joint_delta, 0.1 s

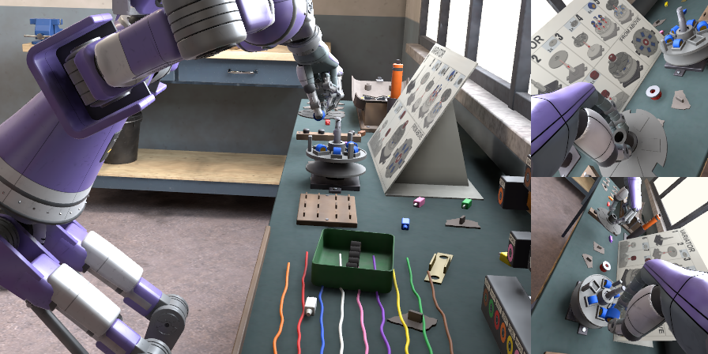R joints 152 46 -99 122 95 -54 6, 466 -39 166, 22 -8 -97, 34 94 -1, 3, tips 15 33 124, 17 58 126, 6 44 64, -10 42 57. L joints 103 85 -55 118 93 -66 3, 473 308 113, 0 0 -100, -87 50 0, 16, tips 15 -30 124, 23 -61 125, 6 -61 125, -10 -43 55. Torso joints 299. Base. Camera 448 -1292 400, -7 96 -29, 100 7 2

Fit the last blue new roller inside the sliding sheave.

R492391522474408461695497t502512496i502488496m500501498r500501499 L499500500500500502500486t502482494i498511496m500511495r500500500 T501 B500500500
